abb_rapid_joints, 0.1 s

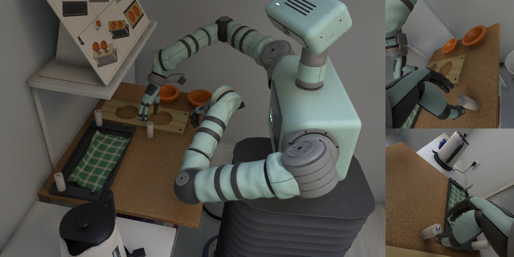R joints 61 74 -60 111 106 -54 0, 480 -200 915, 0 0 -100, 50 87 0, 39, tips 13 13 104, 18 65 106, 4 65 105. L joints 66 3 -67 115 67 -118 99, 295 -160 915, -1 0 -100, -71 71 1, 40, tips 13 -13 104, 18 -65 105, 3 -65 105. Torso joints 236. Base. Camera 331 772 1692, 0 -77 -64, -100 -6 7
T_ROB_R: MoveAbsJ [61.3,74.2,-59.6,111.0,105.6,-53.8,0.4], vmax, fine, tool0;
T_ROB_R: g_MoveTo 39.2;
T_ROB_R: Set_thumb [13.1,13.5,104.5];
T_ROB_R: Set_index [17.8,65.4,105.7];
T_ROB_R: Set_middle [3.6,65.2,104.8];
T_ROB_L: MoveAbsJ [65.7,3.4,-66.8,115.0,67.3,-118.3,99.2], vmax, fine, tool0;
T_ROB_L: g_MoveTo 40.0;
T_ROB_L: Set_thumb [13.0,-12.9,104.3];
T_ROB_L: Set_index [18.0,-65.4,105.3];
T_ROB_L: Set_middle [3.4,-65.5,105.4];
Set_torso [236.0];
Set_base [0.0,0.0,0.0];

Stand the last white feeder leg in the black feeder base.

T_ROB_R: MoveAbsJ [60.4,73.6,-59.8,110.5,104.7,-53.0,-0.2], vmax, fine, tool0;
T_ROB_R: g_MoveTo 38.1;
T_ROB_R: Set_thumb [13.1,15.4,104.5];
T_ROB_R: Set_index [17.8,63.5,105.7];
T_ROB_R: Set_middle [3.6,64.2,105.3];
T_ROB_L: MoveAbsJ [64.9,3.6,-67.7,114.5,65.6,-116.7,98.2], vmax, fine, tool0;
T_ROB_L: g_MoveTo 39.0;
T_ROB_L: Set_thumb [13.0,-14.3,104.3];
T_ROB_L: Set_index [17.9,-63.9,105.3];
T_ROB_L: Set_middle [3.4,-64.1,105.4];
Set_base [0.1,0.1,0.0];
